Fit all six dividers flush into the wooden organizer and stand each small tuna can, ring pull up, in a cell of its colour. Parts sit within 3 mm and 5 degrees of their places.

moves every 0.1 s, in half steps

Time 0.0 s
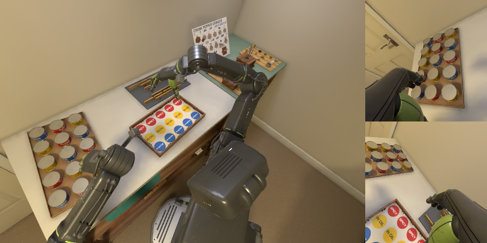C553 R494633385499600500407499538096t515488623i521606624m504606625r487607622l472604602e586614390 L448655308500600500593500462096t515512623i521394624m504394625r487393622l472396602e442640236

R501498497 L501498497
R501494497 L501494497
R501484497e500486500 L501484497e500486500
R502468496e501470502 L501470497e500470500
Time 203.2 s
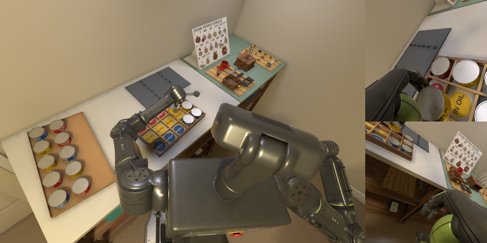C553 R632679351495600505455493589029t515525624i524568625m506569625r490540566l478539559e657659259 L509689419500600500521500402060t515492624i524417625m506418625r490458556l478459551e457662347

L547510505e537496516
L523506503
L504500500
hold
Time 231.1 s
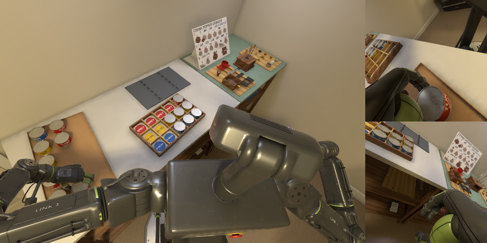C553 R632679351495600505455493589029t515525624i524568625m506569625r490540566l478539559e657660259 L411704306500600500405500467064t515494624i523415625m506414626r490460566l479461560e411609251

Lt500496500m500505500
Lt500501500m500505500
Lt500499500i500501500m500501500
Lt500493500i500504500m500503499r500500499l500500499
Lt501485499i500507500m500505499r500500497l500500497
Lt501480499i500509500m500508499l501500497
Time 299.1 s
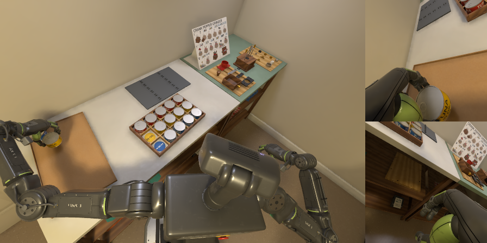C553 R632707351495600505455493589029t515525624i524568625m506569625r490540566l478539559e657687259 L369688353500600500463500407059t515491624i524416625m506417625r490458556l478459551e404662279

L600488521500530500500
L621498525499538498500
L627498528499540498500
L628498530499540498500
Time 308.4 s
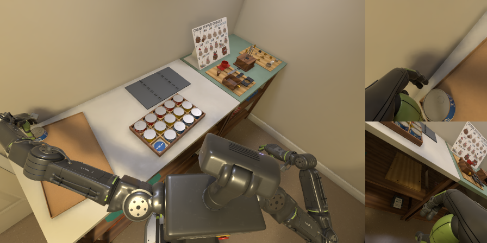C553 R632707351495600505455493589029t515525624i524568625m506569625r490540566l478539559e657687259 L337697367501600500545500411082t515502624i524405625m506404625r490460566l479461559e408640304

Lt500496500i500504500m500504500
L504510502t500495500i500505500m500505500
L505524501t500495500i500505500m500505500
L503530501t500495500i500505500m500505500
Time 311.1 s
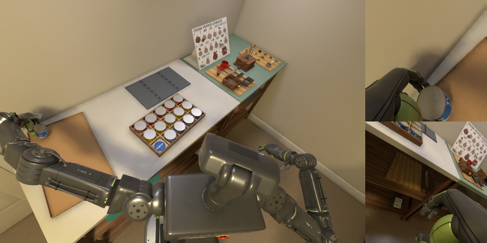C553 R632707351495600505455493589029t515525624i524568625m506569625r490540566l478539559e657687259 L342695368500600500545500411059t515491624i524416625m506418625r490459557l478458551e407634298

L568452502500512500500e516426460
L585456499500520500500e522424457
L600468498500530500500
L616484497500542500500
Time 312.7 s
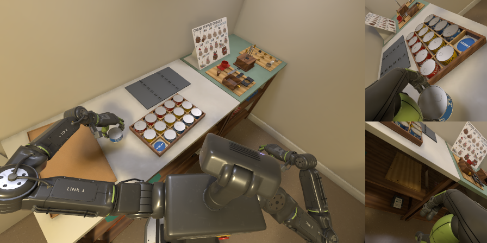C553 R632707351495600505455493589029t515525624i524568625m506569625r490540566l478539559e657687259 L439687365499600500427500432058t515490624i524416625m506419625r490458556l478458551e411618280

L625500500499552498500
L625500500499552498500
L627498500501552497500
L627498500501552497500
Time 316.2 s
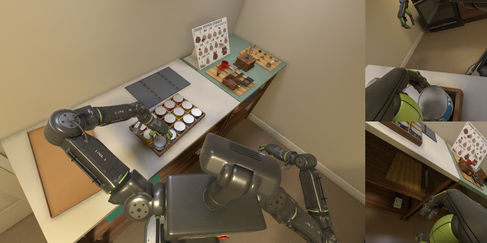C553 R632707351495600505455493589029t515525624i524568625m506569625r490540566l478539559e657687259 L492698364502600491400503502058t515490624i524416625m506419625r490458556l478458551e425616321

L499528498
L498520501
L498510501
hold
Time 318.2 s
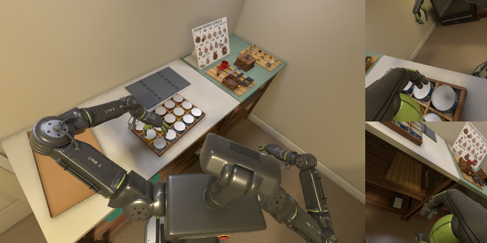C553 R632707351495600505455493589029t515525624i524568625m506569625r490540566l478539559e657687259 L484685367503600493402502482082t515501624i524404625m507405625r490460565l478460558e421612310

L419450524505450504500e482486429
L418450526503448505500l500501501e489484433
L420450525503448505500
L426454524503450505500
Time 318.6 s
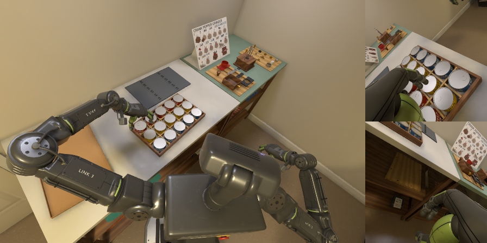C553 R632707351495600505455493589029t515525624i524568625m506569625r490540566l478539559e657687259 L466675372503600497415501447082t515502624i524404625m507405625r490460566l479461560e418609295

L434458522503456505500
L447468517502466503500
L461476513502476503500
L477486509502486503500
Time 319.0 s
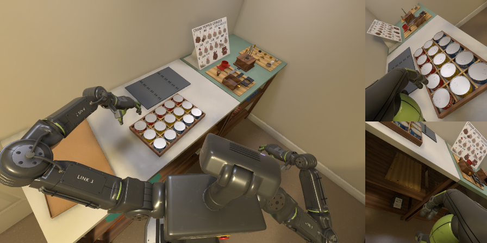C553 R632707351495600505455493589029t515525624i524568625m506569625r490540566l478539559e657687259 L455668375501600500433500426082t515502624i524404625m507405625r490460566l479461560e420604289

L490492506501494502500
hold
hold
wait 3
L501502502
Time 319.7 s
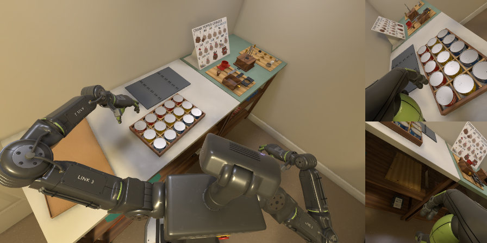C553 R632707351495600505455493589029t515525624i524568625m506569625r490540566l478539559e657687259 L453667376500600500435500424082t515502624i524404625m507405625r490460566l479461560e421603288

hold
hold
hold
hold
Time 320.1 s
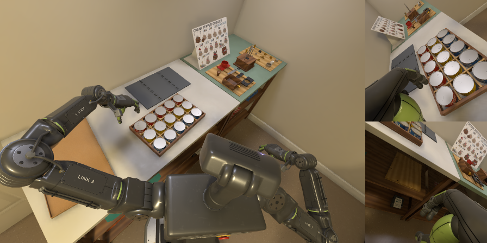C553 R632707351495600505455493589029t515525624i524568625m506569625r490540566l478539559e657687259 L454667376500600500435500424082t515502624i524404625m507405625r490460566l479461560e421603289

hold
hold
hold
hold
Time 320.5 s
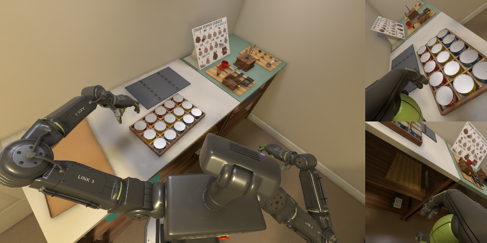C553 R632707351495600505455493589029t515525624i524568625m506569625r490540566l478539559e657687259 L454667376500600500435500424082t515502624i524404625m507405625r490460566l479461560e421603289

done
